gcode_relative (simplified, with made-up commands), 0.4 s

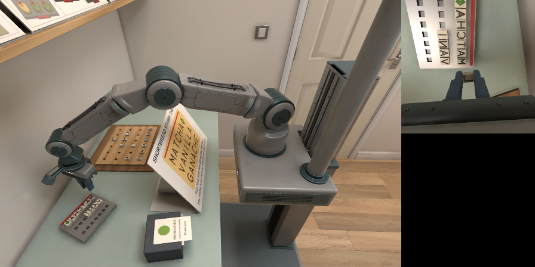R 727 174 80, 5 -3 -100, 96 -27 6, 19. Base. Camera 265 620 710, 6 -77 -64, -100 -5 -3

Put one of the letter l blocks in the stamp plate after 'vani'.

G91 G1 X-8.3 Y78.5 Z-12.0 A0.4 B1.0 C-4.2 S9.4
